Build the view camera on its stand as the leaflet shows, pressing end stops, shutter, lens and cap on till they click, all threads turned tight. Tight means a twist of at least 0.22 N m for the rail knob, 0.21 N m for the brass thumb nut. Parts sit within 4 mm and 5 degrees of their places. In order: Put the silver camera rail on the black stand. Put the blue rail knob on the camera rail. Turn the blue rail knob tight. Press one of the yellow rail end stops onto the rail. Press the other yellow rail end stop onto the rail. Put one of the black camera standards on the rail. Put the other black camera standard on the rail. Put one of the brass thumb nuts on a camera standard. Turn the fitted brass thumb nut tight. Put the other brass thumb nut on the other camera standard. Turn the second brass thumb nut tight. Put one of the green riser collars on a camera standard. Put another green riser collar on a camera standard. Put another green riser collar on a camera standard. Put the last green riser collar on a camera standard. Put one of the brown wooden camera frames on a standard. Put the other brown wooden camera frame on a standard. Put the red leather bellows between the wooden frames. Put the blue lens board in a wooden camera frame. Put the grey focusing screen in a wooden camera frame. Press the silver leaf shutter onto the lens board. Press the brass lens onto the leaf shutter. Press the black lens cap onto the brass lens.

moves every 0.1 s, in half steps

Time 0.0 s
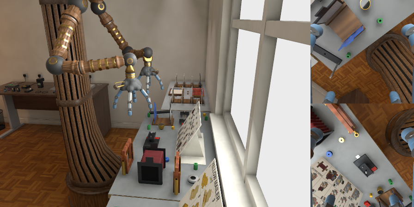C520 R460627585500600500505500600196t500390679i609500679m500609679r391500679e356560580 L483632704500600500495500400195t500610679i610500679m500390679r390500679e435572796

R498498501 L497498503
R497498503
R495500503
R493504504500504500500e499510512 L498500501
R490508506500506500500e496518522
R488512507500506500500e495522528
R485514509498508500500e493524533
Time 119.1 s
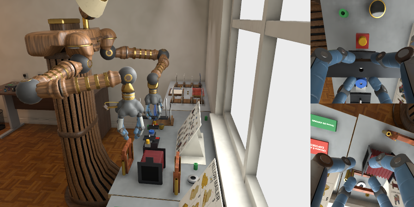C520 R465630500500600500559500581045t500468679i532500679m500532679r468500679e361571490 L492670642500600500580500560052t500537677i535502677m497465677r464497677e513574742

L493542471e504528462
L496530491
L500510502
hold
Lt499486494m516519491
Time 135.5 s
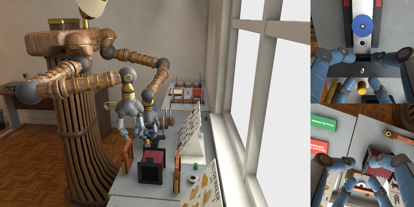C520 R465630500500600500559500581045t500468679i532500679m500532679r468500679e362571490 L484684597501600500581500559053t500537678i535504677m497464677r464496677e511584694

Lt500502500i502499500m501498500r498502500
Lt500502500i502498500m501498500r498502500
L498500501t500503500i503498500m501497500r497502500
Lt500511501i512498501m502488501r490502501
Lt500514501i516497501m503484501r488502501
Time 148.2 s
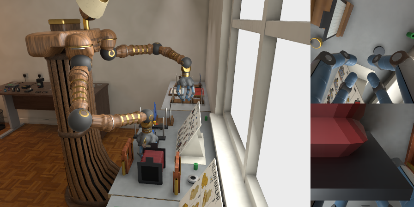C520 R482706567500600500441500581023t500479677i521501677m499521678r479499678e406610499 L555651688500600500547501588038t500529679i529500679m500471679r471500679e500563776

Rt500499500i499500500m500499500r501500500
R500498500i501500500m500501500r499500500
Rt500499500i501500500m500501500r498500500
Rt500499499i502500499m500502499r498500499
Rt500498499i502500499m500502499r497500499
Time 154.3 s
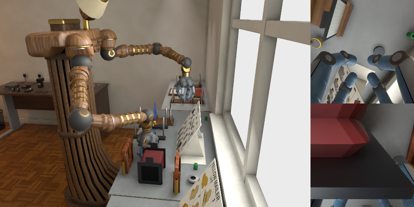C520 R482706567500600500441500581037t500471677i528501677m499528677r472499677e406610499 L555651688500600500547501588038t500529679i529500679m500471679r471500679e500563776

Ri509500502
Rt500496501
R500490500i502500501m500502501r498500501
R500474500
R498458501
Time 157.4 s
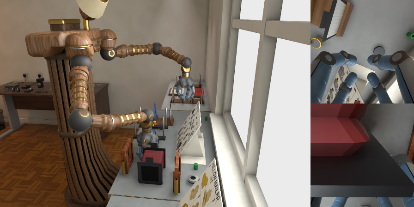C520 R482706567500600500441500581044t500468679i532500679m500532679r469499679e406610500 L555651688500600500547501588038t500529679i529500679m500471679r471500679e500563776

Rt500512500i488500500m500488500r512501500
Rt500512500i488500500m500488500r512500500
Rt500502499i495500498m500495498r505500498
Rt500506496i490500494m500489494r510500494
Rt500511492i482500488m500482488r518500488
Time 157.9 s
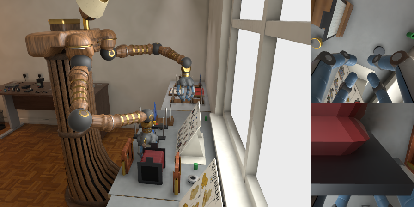C520 R482706567500600500441500581024t500478678i522500678m500522678r479500678e406610500 L555651688500600500547501588038t500529679i529500679m500471679r471500679e500563776

Rt500513492i481500488m500481488r520500488
Rt500512493i482500489m500482489r519501489
Ri482500490m500483490
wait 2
Rt500506497i491500495m500491495r510500495
Rt500499500i499500500m500499500r501500500
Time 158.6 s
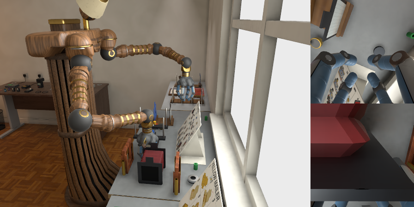C520 R482706567500600500441500581023t500479677i521500677m500521677r479499678e406611500 L555651688500600500547501588038t500529679i529500679m500471679r471500679e500563776

Ri501500500m500501500r499500500
Rt500498500i501500500m500501500r498500500
Ri502500499m500502499r498500499
Rt500498499i502500499m500502499r497500499
Rt500491500i509500500m500509500r490500500
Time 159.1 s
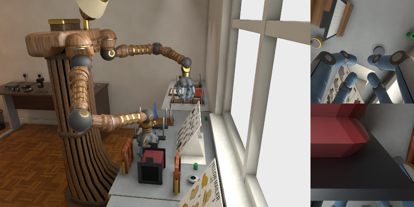C520 R482706567500600500441500581029t500476677i524500677m500524677r476499677e406610500 L555651688500600500547501588038t500529679i529500679m500471679r471500679e500563776

Rt500489501i511500501m500511501r489500501
hold
Ri505500501m500506501r495501501
Rt500497501
Ri501500501
R498490500
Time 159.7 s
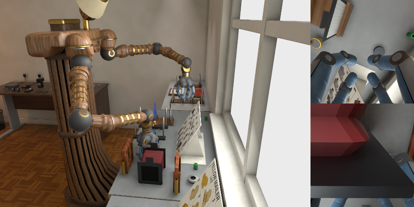C520 R482706567500600500441500581050t500466678i534500678m500535678r466500678e406610500 L555651688500600500547501588038t500529679i529500679m500471679r471500679e500563776

R498474500t500498501
R500458502
R500450502t500501500
R498452501t500501500
R498460500
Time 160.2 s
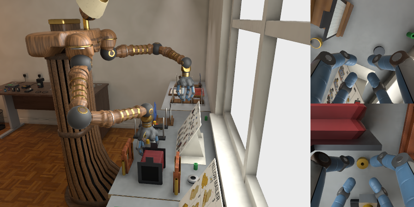C520 R482696567500600500441500581051t500465679i535500679m500535678r465500678e406606497 L555651688500600500547501588038t500529679i529500679m500471679r471500679e500563776

R498474500
R500488502
hold
hold
hold
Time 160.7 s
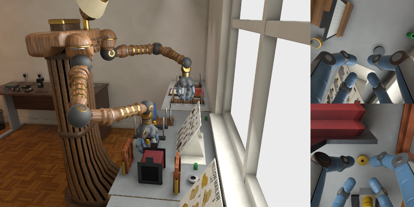C520 R482692567500600500441500581051t500465679i535500679m500535678r465500678e406604497 L555651688500600500547501588038t500529679i529500679m500471679r471500679e500563776

R498486501t500501499i499500499
R498478501t500505498i493500497m500495498r506500498
R498494500t500503500i498500500m500499501r501500501
R498514500t500502499i497500499m500497499r503500499
R498514501t500507497i490500496m500489496r510500496
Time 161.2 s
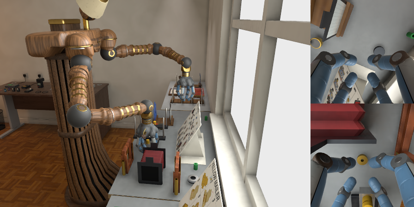C520 R482692567500600500441500581044t500469678i531500678m500532678r468500678e406604497 L555651688500600500547501588038t500529679i529500679m500471679r471500679e500563776

Rt500501500i499500500m500499500r501500500
Rt500504499i494500498m500493498r507500498
Rt500495503i506500503m500505503r495500503
R498502500
R498524500r494500502
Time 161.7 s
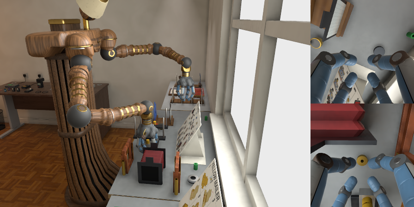C520 R482693566500600500441500581043t500468679i531500678m500531678r470500678e406604497 L555651688500600500547501588038t500529679i529500679m500471679r471500679e500563776

R498544501t500499500
R500546502
R500538500
R498532501
R498528501
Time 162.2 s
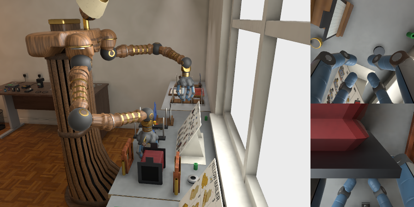C520 R482705567500600500441499581044t500468679i532500678m500532679r467500679e406609499 L555651688500600500547501588038t500529679i529500679m500471679r471500679e500563776

R498516501
hold
hold
Rt500502500i498500500m500498500r502500500
Rt500508500i492500500m500492500r508500500
Rt500511500i489500500m500489500r511500500
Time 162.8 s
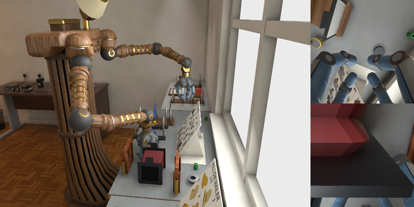C520 R482706567500600500441500581040t500470679i530500679m500530679r470500679e406610499 L555651688500600500547501588038t500529679i529500679m500471679r471500679e500563776

Rt500511500i488500500m500488500r512500500
Rt500505500i495500500m500495500r506500500
Rt500504497i493500496m500493496r507500496
Rt500510493i485500490m500485490r514500490
Rt500513491i480500487m500479487r519500487
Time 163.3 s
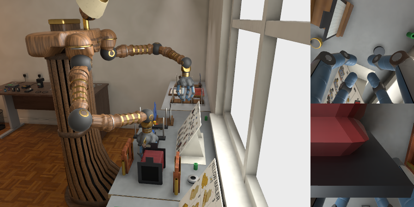C520 R482706567500600500441500581023t500479678i521500678m500521678r479500678e406610500 L555651688500600500547501588038t500529679i529500679m500471679r471500679e500563776

Ri482500489m500481489r518500490
hold
Rt500512494r517500491
Rr517500490
hold
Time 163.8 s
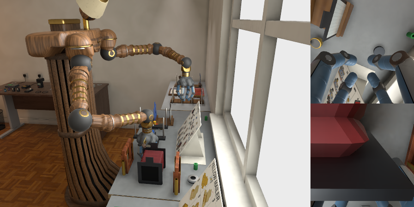C520 R482706567500600500441500581022t500479677i520500677m499520677r479500677e406610500 L555651688500600500547501588038t500529679i529500679m500471679r471500679e500563776

R500494500
R498472500
R498446501
R498430501500498500500
R499424504
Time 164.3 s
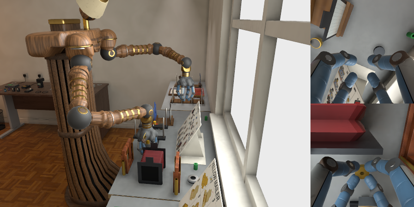C520 R482696567500600500441500581022t500479677i520500677m499520677r479500677e406606497 L555651688500600500547501588038t500529679i529500679m500471679r471500679e500563776

R501414513500492500500
R502406525500486500500
R504404542500482502500
R506410557500478502500m502482489
R508420572500476500500 L500500502
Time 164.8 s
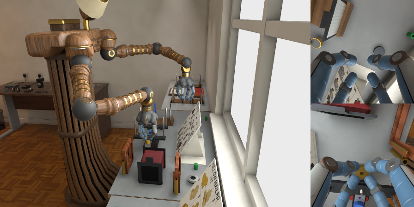C520 R483672575500600500430500572022t500479677i520500677m500520677r479500677e416594496 L555651688500600500547501588038t500529679i529500679m500471679r471500679e500563776

R510428583500474500500
R510440591500472502500
R510454598500472502500
R510468604502470500500
R512482606502470500500
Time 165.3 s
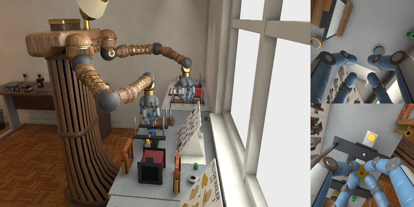C520 R486657600500600500414500551022t500479678i520499677m500520677r479500677e442589506 L555651688500600500547501588038t500529679i529500679m500471679r471500679e500563775

R510498606500470500500
R512510606500470500500
R510526604502470500500
R510540598502470500500
R507554584502470499500
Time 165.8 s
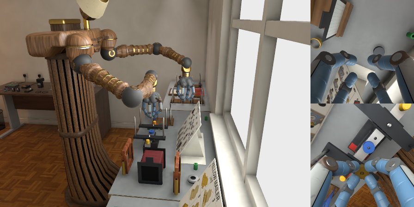C520 R490662629499600499403499524022t500479678i520499677m500520677r479500677e467592528 L555651688500600500547501588038t500529679i529500679m500471679r471500679e500563776

R507564570502472499500
R503560544502480499500
R499550518502488499500
R499528504502494499500
R497508497500498498500
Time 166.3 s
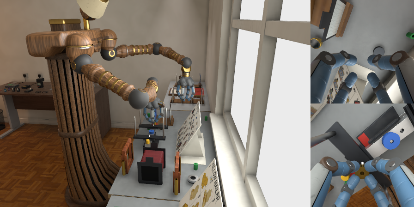C520 R491676640499600500400499507022t500479678i520499677m500520677r479500677e472599538 L555651688500600499547501588038t500529679i529500679m500471679r471500679e500563776

hold
Rt500513492i482499490m501483490r516501491
hold
hold
hold
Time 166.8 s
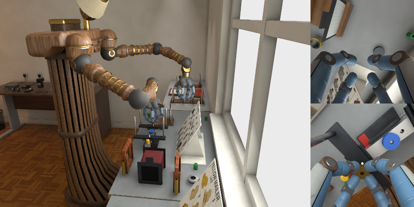C520 R491676640500600500400500507022t500479677i520499677m500520677r479500677e472599538 L555651688500600499547501588038t500529679i529500679m500471679r471500679e500563776

R499498498
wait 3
R499500498
R499502498
R499504498
R497506497
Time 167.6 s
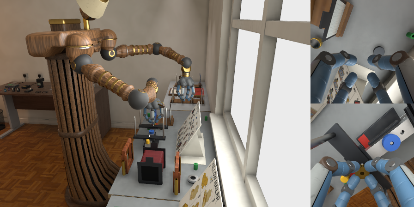C520 R491677639500600500400500507022t500479677i520499677m500520677r479500677e472599538 L555651688500600499547501588038t500529679i529500679m500471679r471500679e500563776

R497508497
R498508500t500512493i482500489r516499491
R498508500
R496508499
R496508499
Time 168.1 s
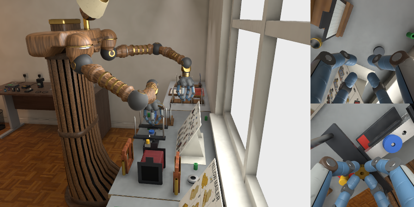C520 R491680639500600500400500507022t500479677i520499677m500520677r479500677e471601538 L555651688500600499547501588038t500529679i529500679m500471679r471500679e500563776

R498508500
R498508500
R498508500
R499506498
hold
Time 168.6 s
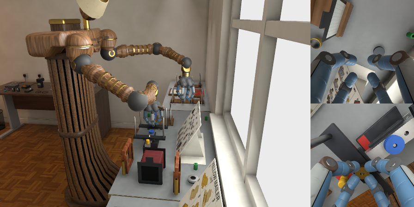C520 R491682639500600500400500507022t500479677i520500677m500520677r479500677e471602538 L555651688500600499547501588038t500529679i529500679m500471679r471500679e500563776

hold
R498502500t500517490i476500485m501475485r523500486
R498500500500506500500t500519489i474500484m501474484r525500485e502498500
R498498500500542500500e494516500
R498498500500580500500i474500483m500473483
R496498499500598500500
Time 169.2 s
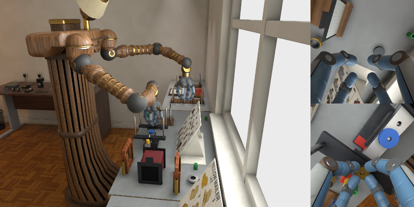C520 R491682639500600500407500538021t500480677i520500677m500520677r480501677e469606538 L555651688500600499547501588038t500529679i529500679m500471679r471500679e500563776

R496496499500600498500
R498496500500600498500
R498496500500600500500
R498494500500600500500
R498494500498600500500e472554520
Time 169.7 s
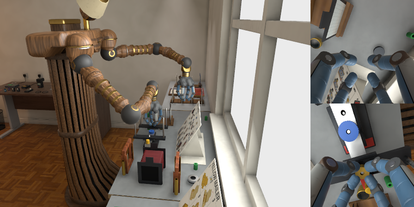C520 R491682639500600500478500598021t500480677i520500677m500520677r480500677e459623541 L555651688500600499547501588038t500529679i529500679m500471679r471500679e500563776

R498494500498600500500
R498494500500600500500
R496494499500600498500
R496494499499600498500e464556534
R498494500498600500500
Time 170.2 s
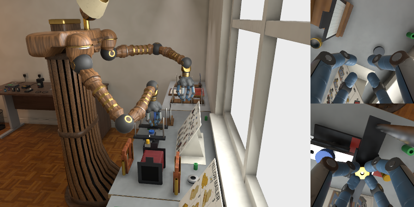C520 R491682639500600500567500574021t500480677i520500677m500520677r480501677e449640548 L555651688500600499547501588038t500529679i529500679m500471679r471500679e500563776

R498496500500600500500
R498496500500598498500e474534528
R497494497500596498500e496506509
R497496497500594500500r525498485e504498501
R498496500500594500500e506498501
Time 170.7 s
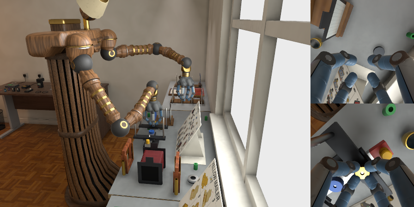C520 R491682639500600500599500490021t500480677i520499677m501520677r480501677e443648555 L555651688500600499547501588038t500529679i529500679m500471679r471500679e500563776

R498494500500596500500e504496501
R497494497500596498500e504496499
R497496497500594498500e502498500
R498494500500594500500t500518489i475501484m500475484r523499485e504496499
R498496500500586500500t500509495i487500493m500487493r512499494e504496499
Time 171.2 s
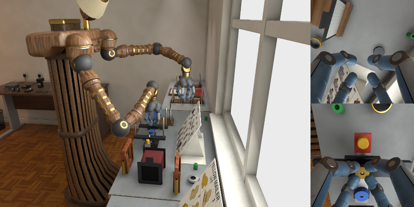C520 R491682639500600500553500415021t500480677i520500677m500520677r480500677e443648555 L555651688500600499547501588038t500529679i529500679m500471679r471500679e500563776

R497496497500572498500t500499500i500499500m501500500r501500500e504498499
R497496497500546500500i501500500m500501500r499500500e504498499
R498496500500518500500t500499500i501500500m500502500r498500500
Rt500499499i501501499m499502499r498500499
Rt500498499i502501499m500503499r497500499
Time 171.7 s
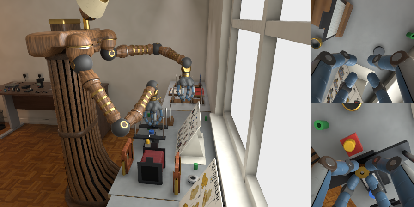C520 R491681639500600500519500402027t500477678i523499678m501523678r477500678e443648555 L555651688500600499547501588038t500529679i529500679m500471679r471500679e500563776

R499498498500500500500t500497500
Ri502500500
R496498499500472500500t500498501i503500501m500503501r497500501
R496498499500430500500t500498501i503500502m499503502r497500502e534456465
R499498498500404500500t500498501i503500502
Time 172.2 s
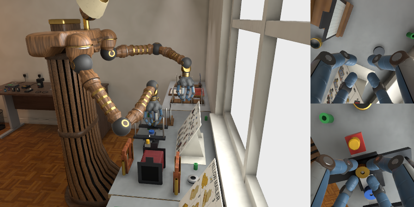C520 R491681639500600499542499409034t500474678i526500678m500527678r473500678e446644552 L555651688500600499547501588038t500529679i529500679m500471679r471500679e500563776

R499496498502396500500t500498501r498500501e546434458
R498496500502396500500m500501500
R498496500502398500500m500501500e543432468
R498496500500398502500
R499496498500396502500
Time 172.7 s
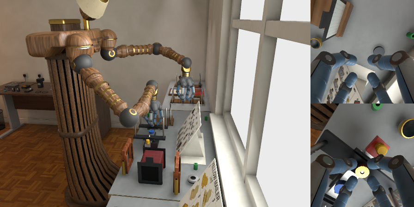C520 R491681639500600499599500486037t500472679i528500679m500529679r472500679e459626542 L555651688500600499547501588038t500529679i529500679m500471679r471500679e500563776

R499496498501396502500e534436480
R498496500502398500500
R498498500502398500500
R498498500501398502500e530438489
R499498498500398502500
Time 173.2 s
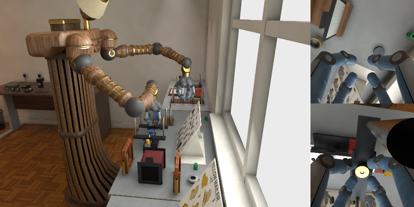C520 R491680639500600500566500575038t500472679i528500679m500529679r471500679e468609538 L555651688500600500547501588038t500529679i529500679m500471679r471500679e500563776

R499498498500400500500
R498498500502402500500e523448500
R496498499500402500500
R499498498500402500500
R496498499500402502500
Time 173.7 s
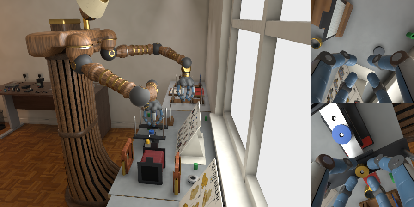C520 R491681639500600499477501597038t500472679i528500679m500529679r471500679e474594538 L555651688500600499547501588038t500529679i529500679m500471679r471500679e500563776

R498498500500402500500e521448507
R498498500502402500500
R498498500502402500500
R497498497500402500500
R497498497500402500500e517454515
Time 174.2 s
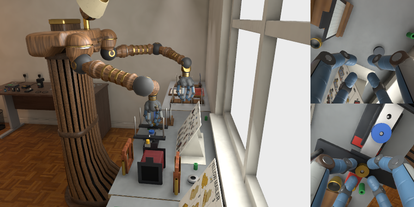C520 R491680639500600500408500539038t500472679i528500679m500529679r471500679e479581540 L555651688500600499547501588038t500529679i529500679m500471679r471500679e500563776

R498500500500402500500
R500500500500402500500
R499500498500402502500
R499498498500404500500t500502500i498500500m500498500r502500500e511462513
R496498499502416500500t500508500i492500500m500493500r508500500
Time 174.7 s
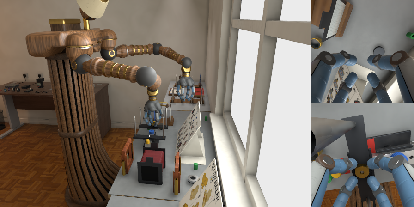C520 R491681639500600499414500449037t500472679i528500679m500529679r472500679e483570544 L555651688500600499547501588038t500529679i529500679m500471679r471500679e500563776

R496498499502434500500t500512500i489500500m500488500r512500500
R499500498500462500500t500502499i497500499m500497499r503500499
Rt500507495i487500492m500489493r511500493
R496500499500498500500t500515489i477500484m501478485r522500485
Rm501480488
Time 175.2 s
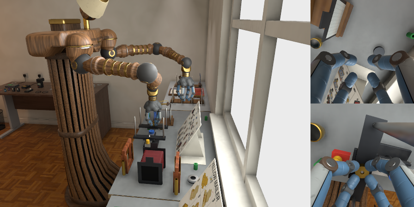C520 R491681639500600499435499424023t500479678i521500678m500521677r479500677e484567545 L555651688500600499547501588038t500529679i529500679m500471679r471500679e500563776

R496496499500506500500t500512493i481500489m501483491r518500490
R496496499500538500500m501484491
R496496499500574500500t500514492i479499488m501481489r520500488e492528490
R496496499500594498500t500516491i476499485m501478487r523500486
R496496499500598498500t500518489i473499482m501475484r526500483e489534487
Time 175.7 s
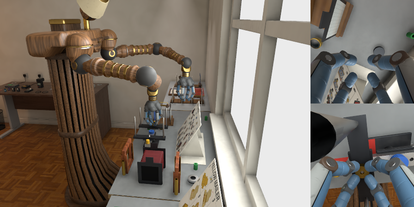C520 R491681639500600499408500461022t500479677i521500677m500520677r479500677e482572543 L555651688500600499547501588038t500529679i529500679m500471679r471500679e500563776

R498496500500596500500
R498496500500596500500m501476485
R498496500500598500500i474499483
R498498500500596498500e486540490
R498498500500596498500
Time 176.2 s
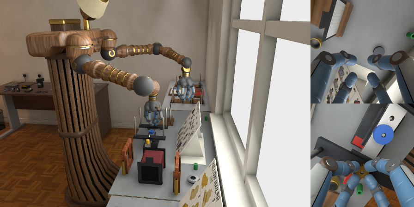C520 R491681639500600500414500550021t500479677i520499677m500520676r480500677e478583540 L555651688500600499547501588038t500529679i529500679m500471679r471500679e500563776

R498496500500598500500
R498496500500600500500e483546494
R498498500498602500500
R496498499498602500500
R496498499500600498500e478548496
